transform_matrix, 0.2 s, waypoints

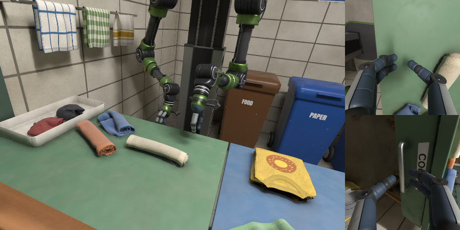R 288 -114 735, 80 -1 -60, 60 4 80, 26, tips 0 -22 145, 12 21 146, -12 21 146. L 448 123 876, -1 0 -100, 100 0 -1, 22, tips 0 20 146, 12 -19 147, -12 -19 146. Base. Camera 1179 264 1273, -86 -29 -43, -36 93 8
right matrix: -0.020 0.596 0.803 0.288 0.999 0.044 -0.008 -0.114 -0.040 0.802 -0.597 0.735; gripper: 0.026; thumb: 0.000 -0.022 0.145; index: 0.012 0.021 0.146; middle: -0.012 0.021 0.146
left matrix: 0.005 1.000 -0.006 0.448 1.000 -0.005 0.004 0.123 0.004 -0.006 -1.000 0.876; gripper: 0.022; thumb: 0.000 0.020 0.146; index: 0.012 -0.019 0.147; middle: -0.012 -0.019 0.146
base: 0.000 0.000 0.000

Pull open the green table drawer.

right matrix: -0.002 0.588 0.809 0.293 1.000 0.006 -0.002 -0.114 -0.006 0.809 -0.588 0.729; thumb: 0.000 -0.023 0.145; middle: -0.012 0.020 0.146
left matrix: 0.005 1.000 -0.018 0.449 1.000 -0.005 0.001 0.123 0.001 -0.018 -1.000 0.875; thumb: 0.000 0.019 0.145; index: 0.012 -0.020 0.147
